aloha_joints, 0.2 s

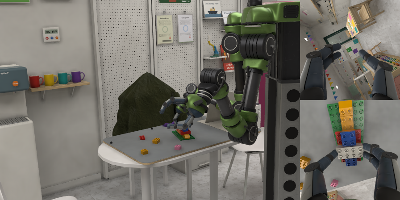R joints 38 -14 123 29 -83 132, 373 -381 814, -1 -2 -100, -97 -24 1, 58, tips 0 -37 145, 12 37 146, -12 38 146. L joints 46 12 135 0 -107 -45, 491 550 1112, 91 28 -29, -39 38 -84, 43, tips 0 30 145, 12 -29 146, -12 -29 146. Torso joints 589. Base. Camera 512 1730 1422, 3 -98 -20, -100 -2 -4
[0.800, 0.208, 2.355, 0.004, -1.861, -0.791, 0.34, 0.000, 0.030, 0.145, 0.012, -0.029, 0.146, -0.012, -0.029, 0.146, 0.655, -0.237, 2.154, 0.511, -1.451, 2.302, 0.46, 0.000, -0.037, 0.145, 0.012, 0.037, 0.146, -0.012, 0.038, 0.146, 0.589, 0.000, 0.000, 0.000]

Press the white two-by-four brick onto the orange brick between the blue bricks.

[0.799, 0.208, 2.355, 0.003, -1.861, -0.791, 0.34, 0.000, 0.030, 0.146, 0.012, -0.030, 0.146, -0.012, -0.030, 0.146, 0.655, -0.244, 2.133, 0.512, -1.425, 2.288, 0.34, 0.000, -0.017, 0.141, 0.012, 0.019, 0.143, -0.012, 0.019, 0.143, 0.589, 0.000, 0.000, 0.000]
